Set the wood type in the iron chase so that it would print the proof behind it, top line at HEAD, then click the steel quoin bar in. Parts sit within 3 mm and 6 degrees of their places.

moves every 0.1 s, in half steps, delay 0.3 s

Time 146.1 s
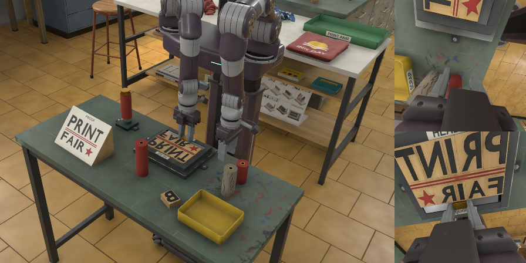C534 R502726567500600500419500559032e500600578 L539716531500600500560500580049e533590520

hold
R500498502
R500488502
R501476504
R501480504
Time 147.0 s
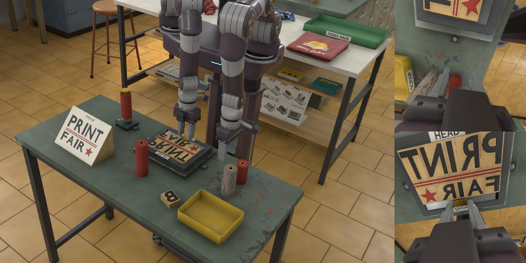C534 R502722567500600500419500559037e500596578 L539716531500600500560500580049e533590520

hold
R499500504
hold
hold
R498498502500500500464
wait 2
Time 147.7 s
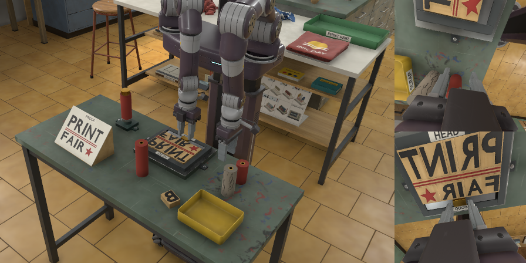C534 R502722567500600500419500559037e500596578 L539716531500600500560500580049e533590520

hold
hold
hold
hold
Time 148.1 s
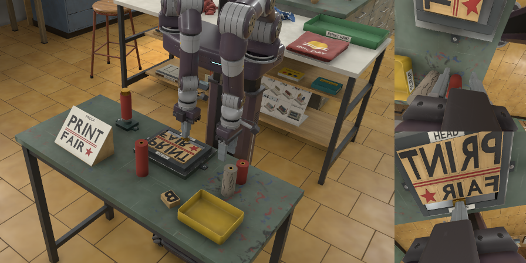C534 R502722567500600500419500559000e500596578 L539716531500600500560500580049e533590520

R500504502
R500510502
R500514502
R498514502
R498518502
R498522502
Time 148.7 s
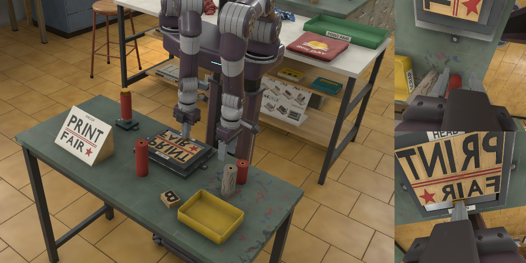C534 R502724567500600500419500559000e500598578 L539716531500600500560500580049e533590520

R500502498500500500510
R500500498500500500505
hold
R500500502
